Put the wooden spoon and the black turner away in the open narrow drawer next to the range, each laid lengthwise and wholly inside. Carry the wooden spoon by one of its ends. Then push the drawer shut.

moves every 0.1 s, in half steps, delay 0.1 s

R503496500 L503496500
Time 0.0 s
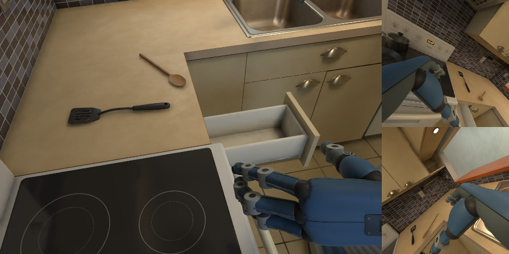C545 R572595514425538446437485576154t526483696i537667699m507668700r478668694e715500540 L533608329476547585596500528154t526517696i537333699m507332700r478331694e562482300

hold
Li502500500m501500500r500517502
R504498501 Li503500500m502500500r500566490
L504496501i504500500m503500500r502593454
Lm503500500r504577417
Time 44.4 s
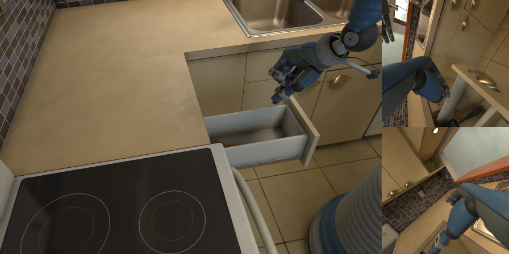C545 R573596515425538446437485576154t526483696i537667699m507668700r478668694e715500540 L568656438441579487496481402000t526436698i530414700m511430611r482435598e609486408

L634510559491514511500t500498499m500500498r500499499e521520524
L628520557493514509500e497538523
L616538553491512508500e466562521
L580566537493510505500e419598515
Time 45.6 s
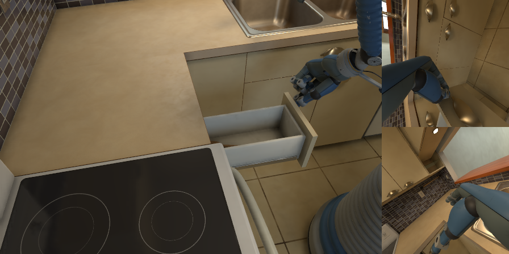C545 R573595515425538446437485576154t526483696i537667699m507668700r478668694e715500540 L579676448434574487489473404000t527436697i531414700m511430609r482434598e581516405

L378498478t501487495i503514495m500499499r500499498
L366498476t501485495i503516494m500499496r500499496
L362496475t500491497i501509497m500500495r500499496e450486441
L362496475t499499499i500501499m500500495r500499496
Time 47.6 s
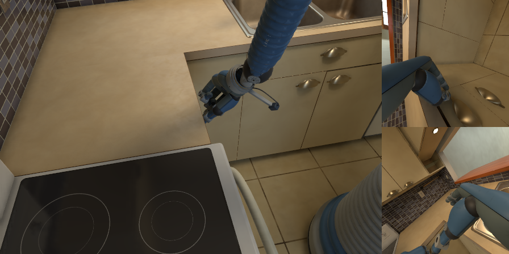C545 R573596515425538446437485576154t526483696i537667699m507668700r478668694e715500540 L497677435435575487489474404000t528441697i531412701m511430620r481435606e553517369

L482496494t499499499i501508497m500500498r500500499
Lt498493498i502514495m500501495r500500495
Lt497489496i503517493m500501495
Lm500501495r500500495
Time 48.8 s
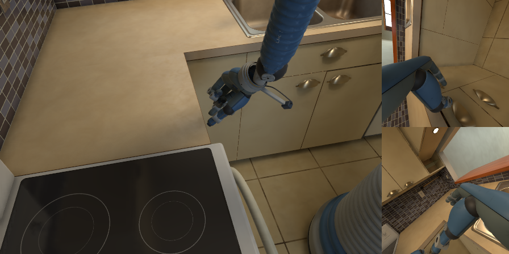C545 R573595515425538446437485576154t526483696i537667699m507668700r478668694e716500540 L511670433434574488489475404031t526465697i528387700m511430619r481435606e555510367

L588470482i499498500
L560480486t500499500
L533488490t500499500
Lt500499500
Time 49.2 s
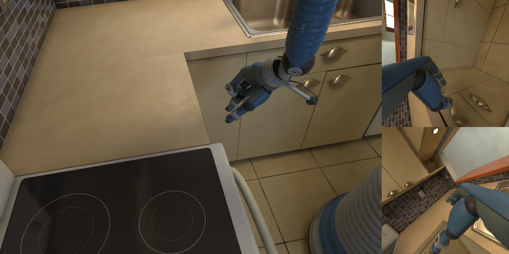C545 R573596515425538446437485576154t526483696i537667699m507668700r478668694e715500540 L523666431434574488489475404032t526465698i527385700m511430620r481435607e559504370

L505498494498500499500
Lt500499500
hold
hold
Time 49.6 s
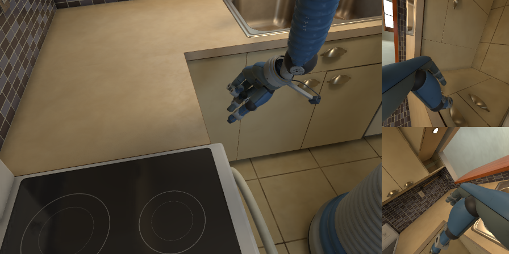C545 R573596515425538446437485576154t526483696i537667699m507668700r478668694e715500540 L523667430434574488489474404031t527464698i527385700m511430620r481435607e559503370

hold
hold
hold
hold
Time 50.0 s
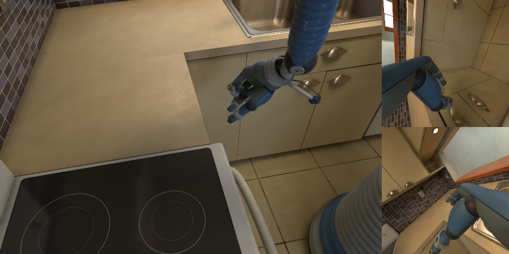C545 R573596515425538446437485576154t526483696i537667699m507668700r478668694e715500540 L523667430434574488489474404031t527464698i527385700m511430620r481435607e559503370

hold
hold
hold
hold
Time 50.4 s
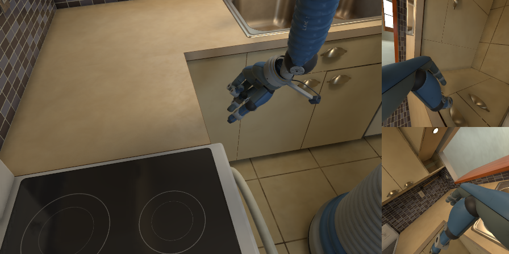C545 R573596515425538446437485576154t526483696i537667699m507668700r478668694e715500540 L523667430434574487489474404031t527464698i527385700m511430620r481435607e559503370

done
